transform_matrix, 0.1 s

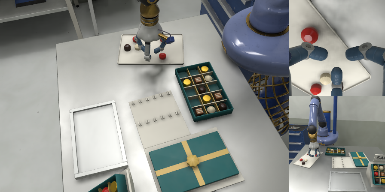R 518 48 944, 3 4 -100, 97 22 4, 31, tips 0 -24 133, 20 11 133, -20 12 133. Camera 581 743 1657, -2 -58 -82, -99 12 -6
matrix: -0.223 0.974 0.034 0.518 0.974 0.222 0.037 0.048 0.028 0.041 -0.999 0.944; gripper: 0.031; thumb: 0.000 -0.024 0.133; index: 0.020 0.011 0.133; middle: -0.020 0.012 0.133

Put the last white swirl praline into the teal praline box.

matrix: -0.231 0.973 0.022 0.541 0.973 0.231 0.012 0.001 0.006 0.024 -1.000 0.944; gripper: 0.030; middle: -0.020 0.011 0.133
